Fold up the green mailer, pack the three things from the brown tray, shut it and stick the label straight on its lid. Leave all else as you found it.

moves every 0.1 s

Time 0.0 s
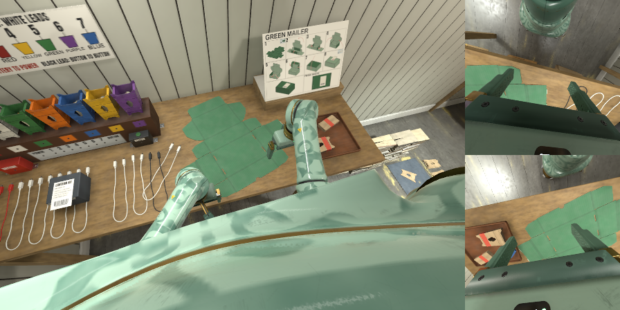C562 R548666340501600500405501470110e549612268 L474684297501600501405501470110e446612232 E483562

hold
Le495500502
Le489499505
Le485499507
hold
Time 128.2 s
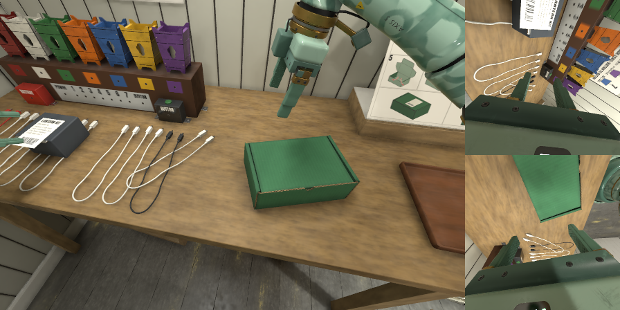C549 R524563343480598499501500400099e588537302 L380575335541554573509418556046e382590244 E500549

L440515500512509495500e498493514
L450522499509506497500
L461527499506503498500
L474524499
L485519499
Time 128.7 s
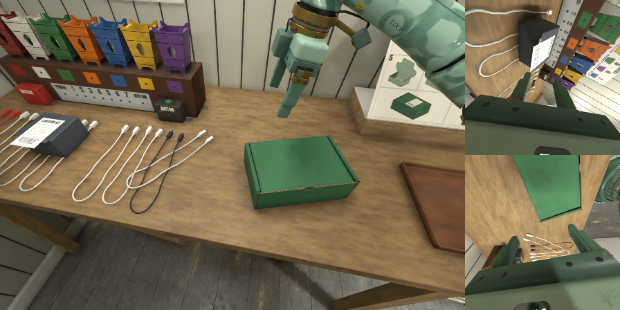C549 R524562342480598499501500400099e588537302 L355586334551541576509410543046e381586250 E500549

L494510500500500500500
hold
L500500500
hold
L501500500
L503502504
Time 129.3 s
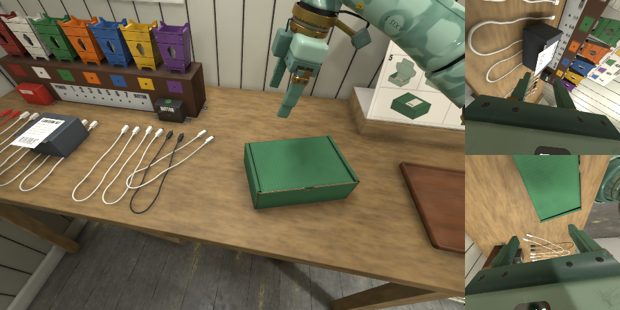C549 R524562343480598499501500400099e588537302 L354589334551541576509410543046e381586250 E500549

L505506509
L509511516
L513514521
L513513522
L512511519
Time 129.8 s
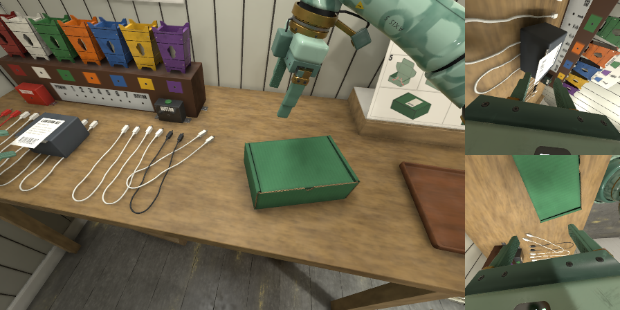C549 R524563342480598499501500400099e588537302 L358594343551541575509410543046e384587256 E500549

L509507513
L506504508
L502502503
hold
hold
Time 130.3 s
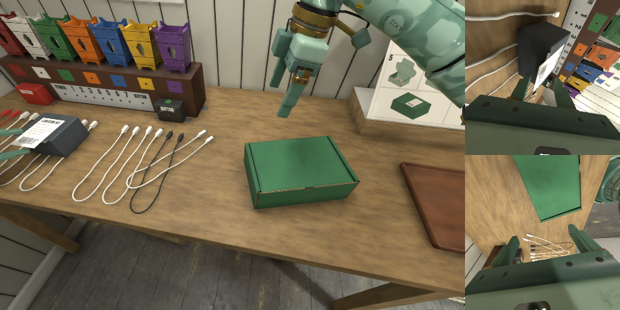C549 R524562342480598499501500400099e588537302 L361597347551541576509410543046e386588259 E500549

L500499500500500500460
L501499500500500500460
L500499499500500500460
L500499499500500500484
hold
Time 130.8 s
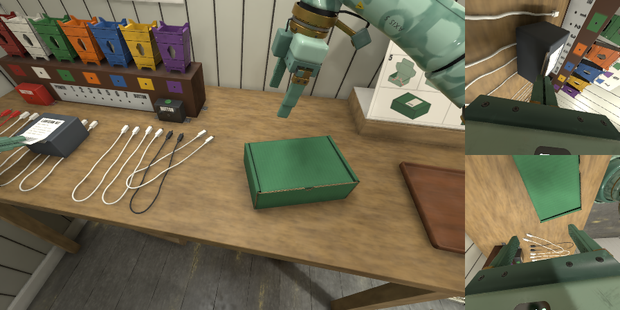C549 R524563342480598499501500400099e588537302 L361596348551540576509410542000e386588259 E500549

L500496498
L501492497
L504478495497500500500
L507465494495500500500
L512455492493500499500e488487495
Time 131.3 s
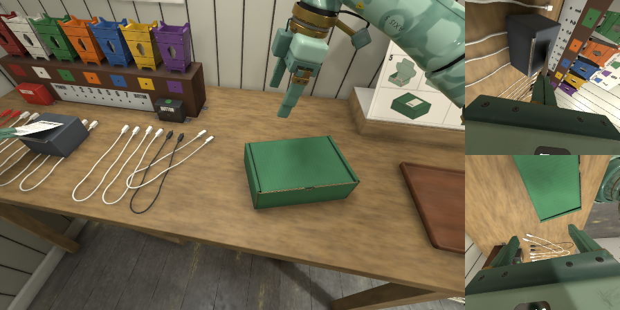C549 R524562343480598499501500400099e588537302 L363586346551544574509412547000e384586257 E500549

L517451489491500499500
L521453480492500499500
L523459471493500499500
L524463465494501498500
L523467464495501498500
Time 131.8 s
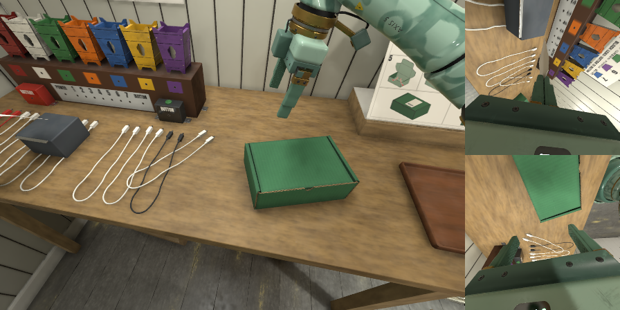C549 R524563343480598499501499400099e588537302 L375564333551553568507419558000e375580247 E500549

L518476472496501499500
L512484481
L505491491
hold
L500499499
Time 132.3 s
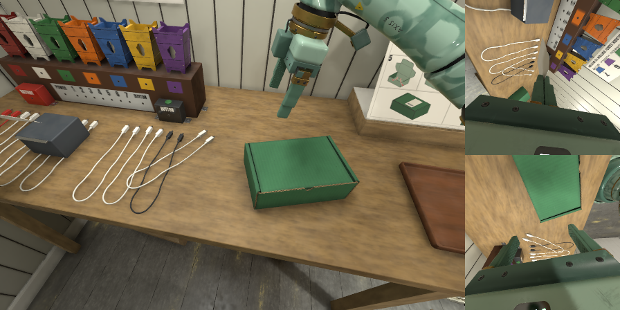C549 R524563343480598499501499400099e588537302 L379558326551555566507421560000e372576240 E500549

hold
hold
B499495502
B497485505
B494473508
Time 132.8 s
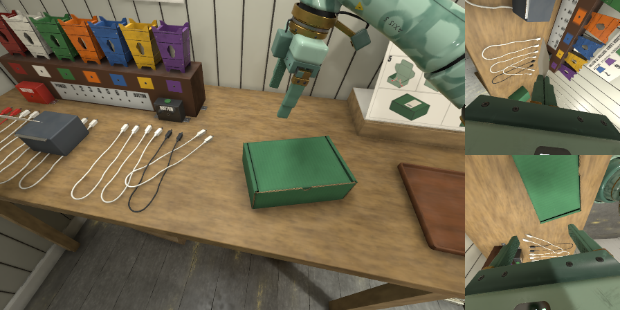C549 R524563343480598499501499400099e588537302 L379559326552554566507421560000e372576241 E500549

B492463510
B491455512
B490450514
B489446516
B489445516
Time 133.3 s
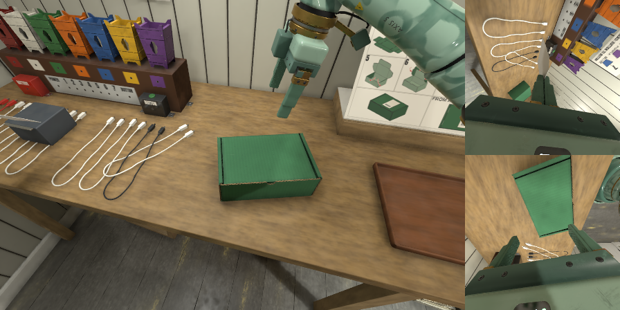C549 R524563343480598499501499400099e586537302 L379559326552555566507421560000e369576242 E500549

B490446515
L500500500 B490450514
B491457512
B493465509
B495475507
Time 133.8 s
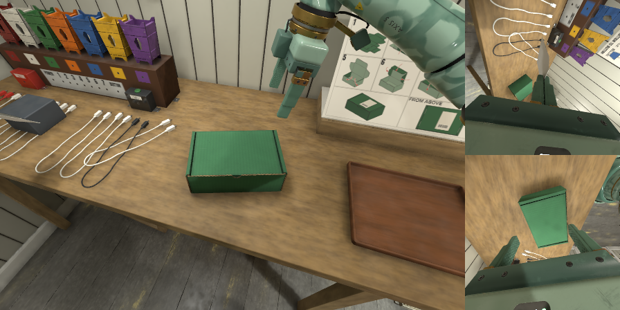C549 R524563343480598499501500400099e586537303 L379558326552555566507421560000e370577241 E500549

B497487504
hold
hold
hold
hold
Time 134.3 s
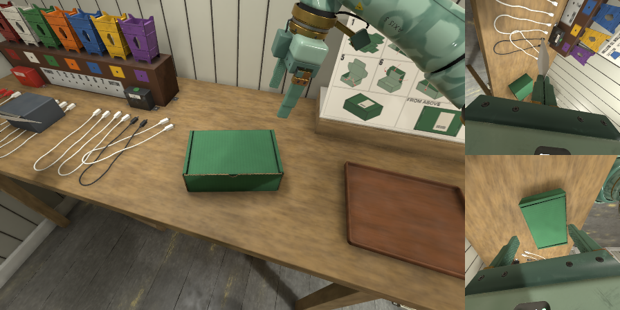C549 R524563343480598499501499400099e588537302 L379559326552555566507421560000e372576240 E500549

hold
hold
L501500500
R505499499500501500500 L508503504501499500500
R509499498500502500500 L516507509501497501500
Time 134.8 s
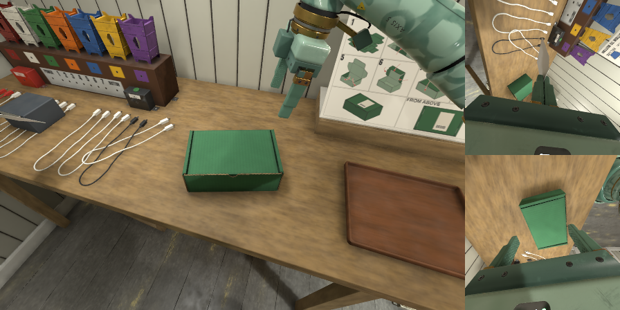C549 R526563342480598500500500400099e588537302 L381560327551554567506420560000e373577241 E500549

R511499497500502501500 L529514518502494502500
R511500497500502501500 L541519525504491503500
R507500499 L548522528504490503500e531535517
L552522527504490503500e535534519
L555517522504492502500e533528517
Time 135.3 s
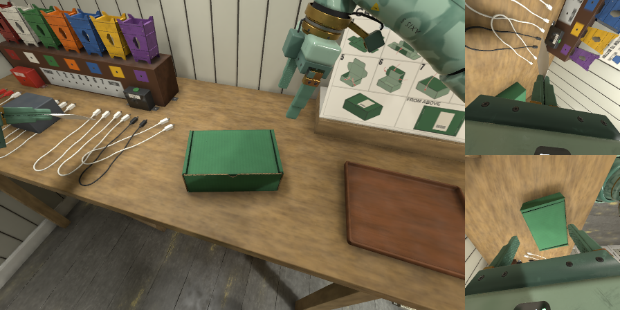C549 R529563342479598500498500400099e592538301 L401569339538553576502418557000e385592248 E500549

L559511515503495501500e529521515
L563505507e525514516
L565501502e523510518
R500500499 L565500500e524508521
L565500499500500501500e527507523
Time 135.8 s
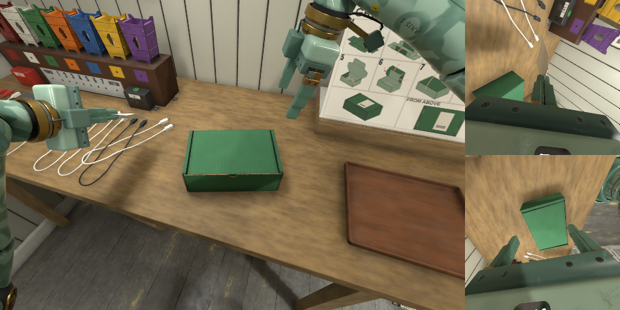C549 R529563342479598500498499400099e592538301 L437572343534551579500416555000e399599257 E500549

L565500499e532506525
L565499498500500500500e537506525
L565500498e541506524
L565500498e545504522
L563500496e547503518
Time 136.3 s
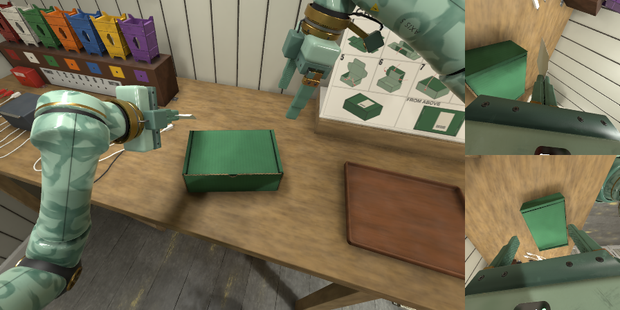C549 R529563342479598500498499400099e592538301 L468572343534551579500416555000e419602270 E500549

L561500493e546502513
L556500489e543502508
L552501487e540501504
L548501485
L543501485
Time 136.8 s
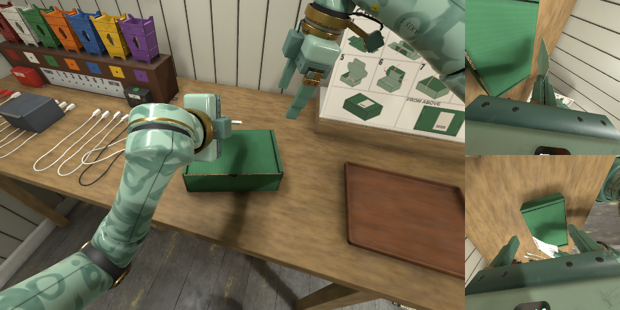C549 R529563342479598500498499400099e592538301 L497572338534552579500416555000e441603274 E500549

L532501488
L521501492
L510500495
hold
hold
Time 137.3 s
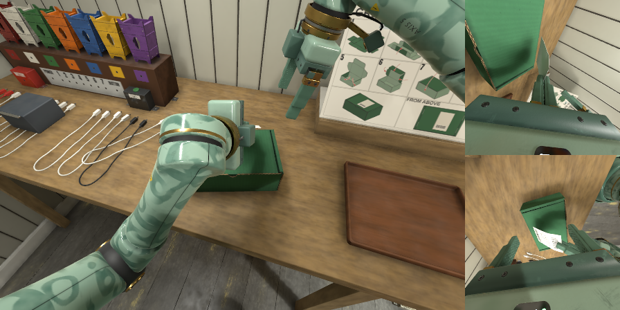C549 R529563342479598500498499400099e592538301 L507573334534551579500416555000e449603273 E500549

hold
R498507501500500497460 L498508499503501500500
R495517504500499494460 L496517497505501500500
R489529507500498490460 L494527494506501500500
R486538509500498487464 L496534492507501500500
